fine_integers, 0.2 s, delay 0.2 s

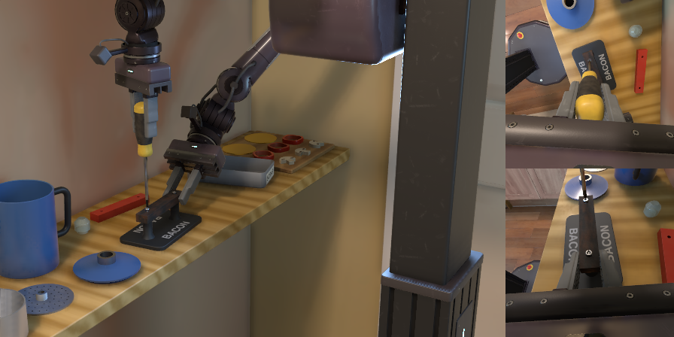R 431 -59 903, -9 83 -56, 99 11 0, 25. L 419 46 1070, 0 0 -100, 95 -32 0, 28. Base. Camera -477 1169 1500, 48 -81 -33, -86 -52 1
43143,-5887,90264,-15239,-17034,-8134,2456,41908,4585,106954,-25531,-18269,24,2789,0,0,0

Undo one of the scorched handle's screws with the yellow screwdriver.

43180,-5882,90278,-15250,-17034,-8148,7,41701,4624,106893,-30988,-5371,59,15,3,2,-1
